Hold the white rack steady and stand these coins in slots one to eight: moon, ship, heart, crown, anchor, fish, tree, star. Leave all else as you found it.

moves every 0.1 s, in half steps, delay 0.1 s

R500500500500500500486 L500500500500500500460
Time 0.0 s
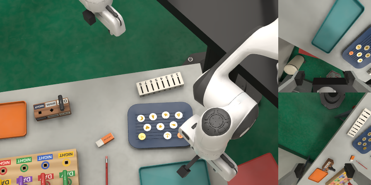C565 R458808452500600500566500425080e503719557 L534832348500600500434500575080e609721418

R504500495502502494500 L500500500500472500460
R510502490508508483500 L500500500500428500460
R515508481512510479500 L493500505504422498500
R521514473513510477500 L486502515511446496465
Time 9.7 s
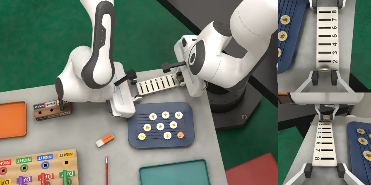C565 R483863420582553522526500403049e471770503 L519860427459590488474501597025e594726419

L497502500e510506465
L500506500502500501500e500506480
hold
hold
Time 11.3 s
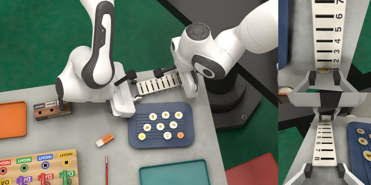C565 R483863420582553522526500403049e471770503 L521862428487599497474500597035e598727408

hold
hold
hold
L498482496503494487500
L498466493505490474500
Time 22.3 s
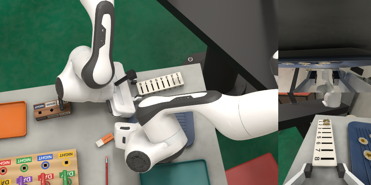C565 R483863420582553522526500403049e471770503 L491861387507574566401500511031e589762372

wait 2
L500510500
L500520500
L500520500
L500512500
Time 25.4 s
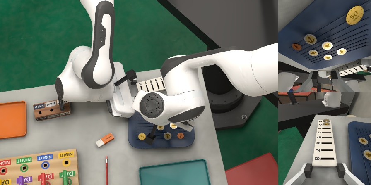C565 R483863420582553522526500403049e471770503 L508854393516595527414500551025e598738389

L511502544482528514500
L509504547482528514500
L507504549482528516500
L503502551484528520500
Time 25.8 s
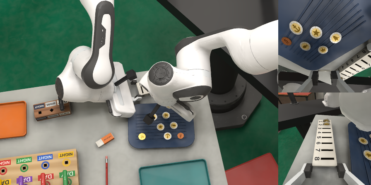C565 R483863420582553522526500403049e471770503 L510854403510599510428500569025e599731398

L500502548485528519500
L500502548485528519500
L500502548486526522500
L499502547487526523500
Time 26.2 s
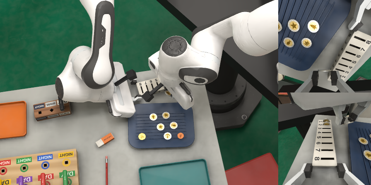C565 R483863420582553522526500403049e471770503 L511855414496600496445500583025e599727408

L498504542489526524500
L497508533490526525500
L496512522493524522500
L497516513495520519500
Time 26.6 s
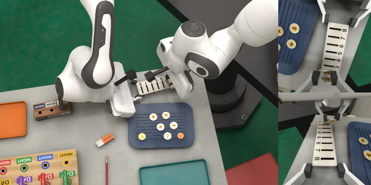C565 R483863420582553522526500403049e471770503 L510855423475596490463500593025e597725415

L498516506496516515500
L499512502498510506500
L500508500
hold
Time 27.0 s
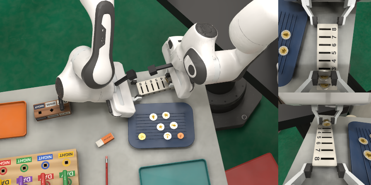C565 R483863420582553522526500403049e471770503 L510858425464593490474500597025e593728413

hold
L498504499
L498510499
L502512501
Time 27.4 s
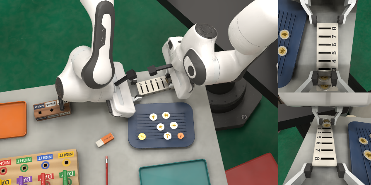C565 R483863420582553522526500403049e471770503 L510859425464593490474500597025e592728412

L504510501
hold
hold
hold
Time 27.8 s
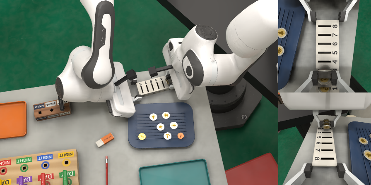C565 R483863420582553522526500403049e471770503 L510861425464593490474500597025e591729411

L502500501501500496500
L504498501501500488500
L506498502505500481500
L507500501506500477500e514498483
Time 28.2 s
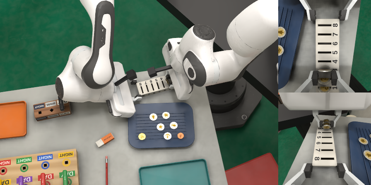C565 R483863420582553522526500403049e471770503 L510861425468594491474500597025e591729412

L506502499508500473500e513504474
L504506501509498469500e503508477
L503506502507498472510
L502504501504500485506
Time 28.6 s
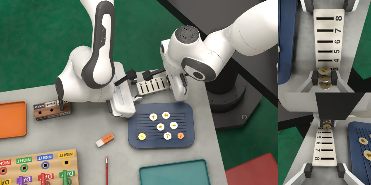C565 R483863420582553522526500403049e471770503 L511861425488599497474500597025e593729407

R500502500
hold
hold
hold
